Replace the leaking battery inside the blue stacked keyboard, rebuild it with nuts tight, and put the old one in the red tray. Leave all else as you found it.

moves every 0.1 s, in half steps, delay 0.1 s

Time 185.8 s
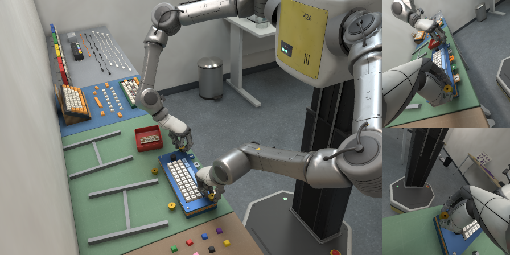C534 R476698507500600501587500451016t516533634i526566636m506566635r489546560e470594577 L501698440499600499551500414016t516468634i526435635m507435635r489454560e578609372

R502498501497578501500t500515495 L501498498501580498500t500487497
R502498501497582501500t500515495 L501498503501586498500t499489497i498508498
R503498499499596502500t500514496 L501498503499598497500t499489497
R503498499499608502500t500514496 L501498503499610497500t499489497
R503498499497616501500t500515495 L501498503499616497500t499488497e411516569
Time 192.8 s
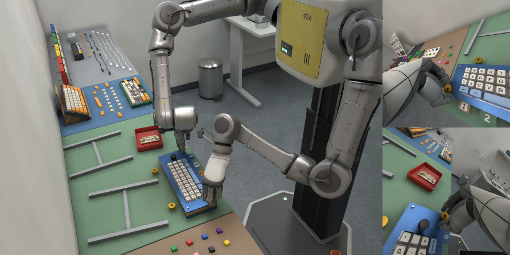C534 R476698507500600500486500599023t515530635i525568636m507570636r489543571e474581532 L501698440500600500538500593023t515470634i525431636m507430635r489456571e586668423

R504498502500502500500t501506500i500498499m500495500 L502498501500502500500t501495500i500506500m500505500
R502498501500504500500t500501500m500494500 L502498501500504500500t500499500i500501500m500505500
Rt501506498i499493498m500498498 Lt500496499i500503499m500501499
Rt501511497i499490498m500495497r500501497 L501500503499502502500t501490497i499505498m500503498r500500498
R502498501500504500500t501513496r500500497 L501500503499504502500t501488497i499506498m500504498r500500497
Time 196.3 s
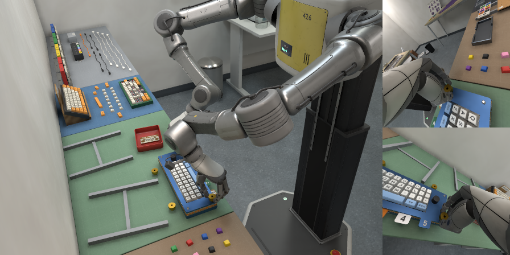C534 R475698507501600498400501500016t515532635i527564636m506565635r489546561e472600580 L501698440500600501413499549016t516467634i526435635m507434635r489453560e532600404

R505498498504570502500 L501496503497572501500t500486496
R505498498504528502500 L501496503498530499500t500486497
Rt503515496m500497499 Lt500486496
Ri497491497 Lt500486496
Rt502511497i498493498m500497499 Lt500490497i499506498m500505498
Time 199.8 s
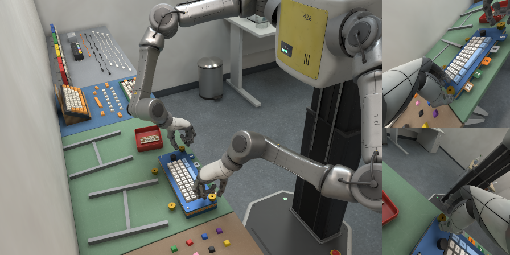C534 R476695507500600499581500558030t515528635i526574636m506574635r489544571e469588553 L501695440501600501600499509030t515472634i526426636m507426635r489456571e594638382

R503498499502384501500 L502498505496382500500
R502498501502384501500 L502498505496384500500e447588628
R501504498502398501500 L502502505496398500500
R501516498501424503500 L502516505496426498500
R503520499499456502500 L502520505496456498500
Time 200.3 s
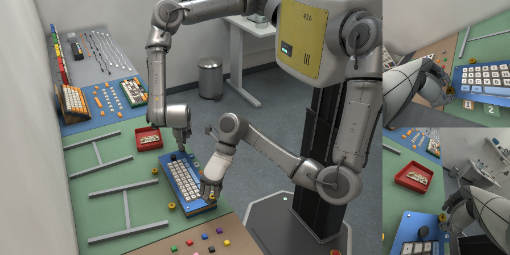C534 R476695507501600500499500600030t515528635i526574636m506574635r489544571e473580535 L501695440499600502550499587030t515472634i526426636m507426635r489456571e587661410

R504512500500482500500 L501512503496480498500
Le492498503
hold
R502498501
hold
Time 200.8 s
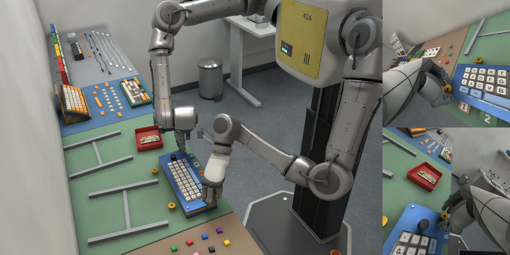C534 R476698507501600500486500599030t515528635i526574636m506574635r489544571e475580531 L501698440500600500537500593030t515472634i526426636m507426635r489456571e584664417

hold
R500500504
hold
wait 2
Rt501504500i500496500m500497500 Lt501497500i500505500m500503500
R503496499t501506500i500494500m500495500 L502498501501502503500t501495500i500506500m500505500
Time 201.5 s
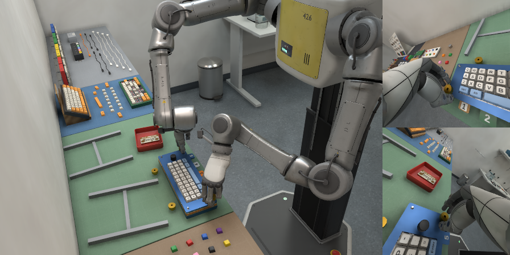C534 R476698507501600500486500599030t515528635i526574636m506574635r489544571e474581531 L501698440501600500537500593030t515472634i526426636m507426635r489456571e584664418

R503496499499502502500t501506500i500494500 Lt501495500i500507500m500505500
Rt500501500i500494500m500495500 L502498501500502500500t501496500i500507500m500505500
R501498503500502500500i500494499m500495500 Lt500501500i500507500m500505500
R501500503500502500500i500499499m500495500 L502498501500502500500i499502499m500505500
R502500501500504500500t501504499i500497499m501500500 L502500501500504500500t500497500i499504499m500501500
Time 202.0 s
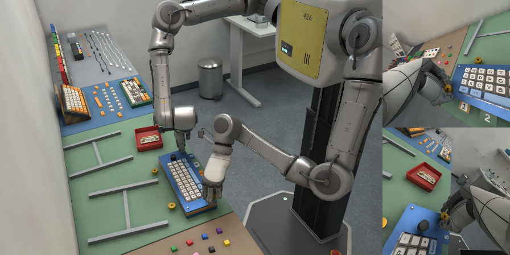C534 R476698507500600500487500599019t515531635i526566636m506567635r489544571e474580531 L501698440500600500539500592019t515470635i527435637m507434636r489456571e584664417

Rt501510498i499496499m500499499r500500499 Lt501490498i499506498m500502499r500500499
R502498501500506500500t501514496i499493498m500496497r500500497 L503498503500506500500t502485496i499509497m500504497r500500497
R502498501500510500500t501512497m500495498 L501498503500512500500t502483495i498510497m500506497
R502498501500528500500t501511497r500500497 L501498503500530500500t501485496r500500497
R502498501500550500500t501511497r500500497 L502498501499550502500t501485496r500500497e519472439
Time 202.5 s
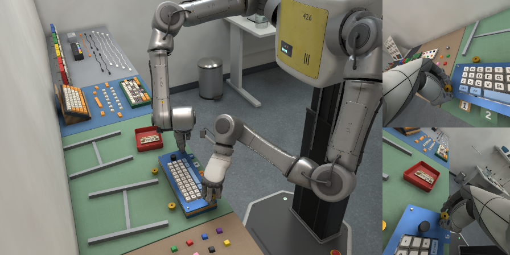C534 R476698507500600500494500600017t516533634i526566635m507567635r489544568e474581532 L501698440500600500546500589016t516467634i526435636m507434635r489456568e585663415

R501498503500580500500t501510497r500500497e490532535 L502498501499580502500t501486496r500500497
R501498503500604500500t501511497i498493498r500500497 L502498501500602500500t501485496r500499497
R502498501498616499500t501513496i498493498m499495498r500501497 L502498501500614500500t501485496r500499497
R501498503497616501500t501514496i498492498m499494497r500501497 L502498501502618501500t501485496r500499497e525396387
R503498503497616501500t501515496i498491497r500501497 L502498501502618501500t501485496r500499497
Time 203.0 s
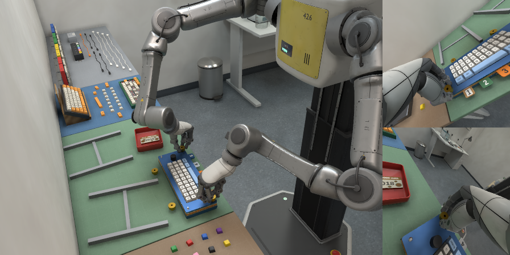C534 R476698507500600501569500573017t516533634i526566636m507566635r489545563e471589543 L501698440500600499596500529016t516468634i526436636m507434635r489455563e592650393

R503498503498616499500t501515496r500501498 L502498501503618499500t501485496
R501498503498616499500t501515496e493516601 L504500502503618499500t501485496r500499499e443356429
R501498503498612499500t501516496m500495498r500501499 L504498502503612499500t501485496
R501498503498584499500t501515496 L503498499504584500500t501485496
R501498503496554500500t501515496 L501498498503552499500t501485496
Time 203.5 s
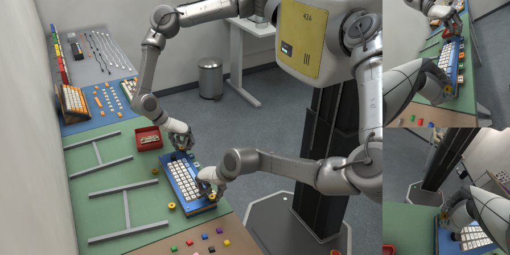C534 R476698507500600501598500481016t516533634i526566635m506566635r489546560e469593567 L501698441500600499575500434016t515468634i526436636m507434635r489454561e584616373

R504498502497536501500t501514496m500494498 L500498500503536499500t501485496
R504498502497532501500t501514496 L502498501501534498500t501485496
R504498502500532500500t501515496 L502500501501534498500t501485496
R504498502500532500500t501515496 L502500501500532500500t501485496
R504498502499532502500t501515496 L501498498498532499500t501485496e410416541
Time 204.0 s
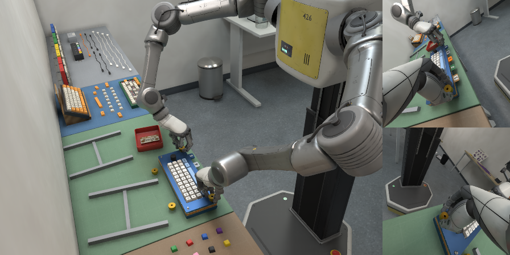C534 R476698507500600501587500450017t516533634i526566635m507566635r489546560e470593579 L501698440500600501550501413016t516468634i526436636m507435635r489454561e567595373

R504498502497536501500t501515496 L501500498496536500500t501485496
R502498501498542499500t501515496i499492498 L502498501496542498500t501486496i498511496e479512515
R502498501500546500500t501515496 L501498503499548497500t500487496
R503498499500546500500t501515495 L502498501501548498500t501486496
R504498502499550502500t501514495 L502498501500550500500t501486496
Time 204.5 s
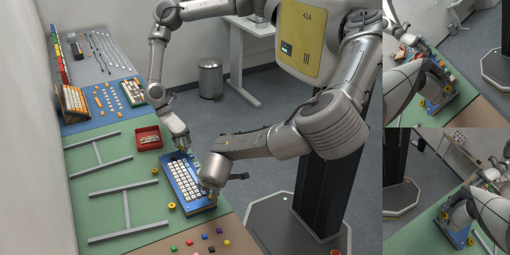C534 R476698507500600501563500423016t516533635i527566636m507566635r489546560e471592587 L501698440500600500516500401016t516467634i527435636m507434635r489454561e557589378

R504498502499572502500t501512496i498493498m500495498 L502498501498572499500t501486496e469540528
R504498502499598502500t501511497i498494498m500496498 L500500500498600499500t501486496e443538550
R503498499498612499500t501513497i498493498m500495498 L499498502498616499500t501486496
R503498499497616501500t501514496i498492497e497482492 L499498502499618497500t501486496e422522574
R503498499499618502500t501516496m500494498 L502498501498618499500t501486496
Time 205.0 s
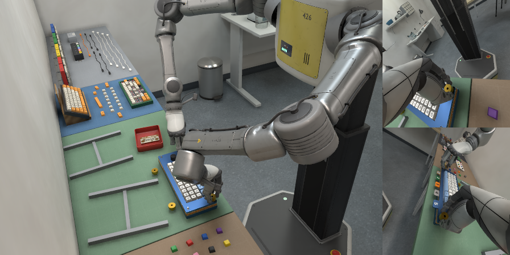C534 R476698507501600500491500400017t516532634i526565636m507566635r489546560e473588595 L501698440499600500443500418016t516467634i527435636m507434635r489454561e549598385

R503498499502618501500t501516495i499493498m500495498 L502498501498618499500t501486496e430506575
R503498499502616501500t501516495 L500498500496618498500t501486496
R504498500501616503500t501516495e496558446 L500498500496620498500t501486496e443494570
R504498500501618503500t501516496e497562434 L501498503496620500500t501486496
R503498499504618502500t501516496 L501498503497620501500t501486496
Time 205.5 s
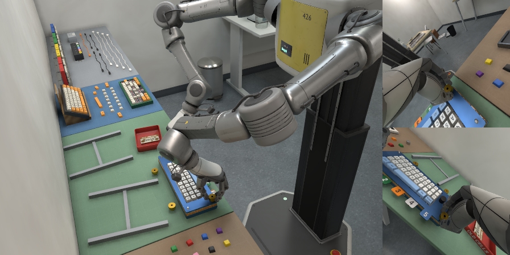C534 R476698507501600499410501457017t516533634i526565636m507566635r489546560e472594587 L501698440500600501400500507016t516467634i527435636m507434635r489454561e533598402

R503498499504618502500t501516496e508572428 L502498501497618501500t501486496
R504498500504612502500t501516495 L502498501497612501500t501486496
R504498500504576502500t501516495m499495498e509544452 L501498503497578501500t501485496
R504498500504532502500t501516496 L501498503497534501500t501485495i498510497m500505498
R503498499t501515495 Lt501485496
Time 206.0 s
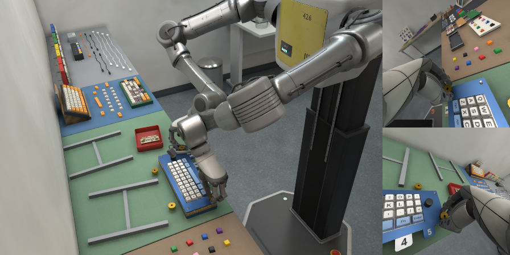C534 R476698507501600500408501540017t516533634i527565636m507566635r489546560e473610573 L501698440500600501440500580016t516467634i527436636m507434635r489454561e528594408

Rt501515495 L501498503t501485496
Rt501512497i498493498m500495498 Lt501488497i498508498m500504499
Rt500505499i499498499m500498499 Lt500496499i499503499m500502499
R502498501500498500500t500500501i500501500m500501500 Lt500501500i500500499m500500499
Rt500499500
R502498501500502500500i500501500m500501500 Lt500501500i500499500m500499500
